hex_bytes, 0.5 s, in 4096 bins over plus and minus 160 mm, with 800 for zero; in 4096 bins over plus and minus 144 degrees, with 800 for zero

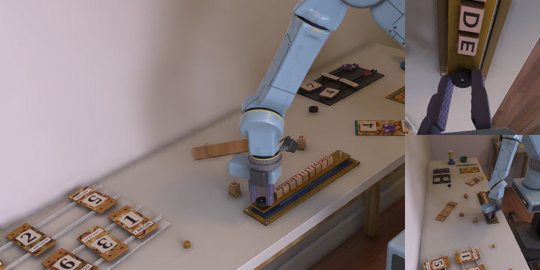R 56 745 997, -1 100 0, 88 1 -48, 24. Camera 788, -5 50 86, 99 11 0

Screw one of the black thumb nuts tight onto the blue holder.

7797AA803801803B82FFF
